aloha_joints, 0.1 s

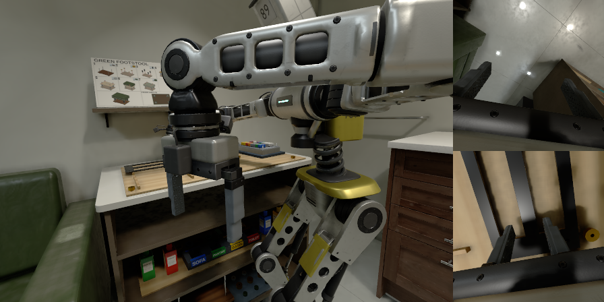R joints 75 55 -71 51 -94 77 -27, 565 -482 863, 24 10 -97, 35 -94 -1, 45. L joints 100 74 -97 107 -87 92 -107, 403 364 926, 0 0 -100, -65 76 0, 110. Torso joints 356. Base. Camera 404 645 1075, -14 -97 -18, -99 15 -4
[1.751, 1.292, -1.698, 1.865, -1.510, 1.601, -1.862, 1.00, 1.312, 0.966, -1.241, 0.897, -1.635, 1.340, -0.465, 0.41, 0.356, 0.000, 0.000, 0.000]

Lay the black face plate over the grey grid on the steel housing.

[1.751, 1.292, -1.698, 1.865, -1.510, 1.601, -1.862, 1.00, 1.307, 0.961, -1.241, 0.889, -1.637, 1.331, -0.469, 0.41, 0.356, 0.000, 0.000, 0.000]
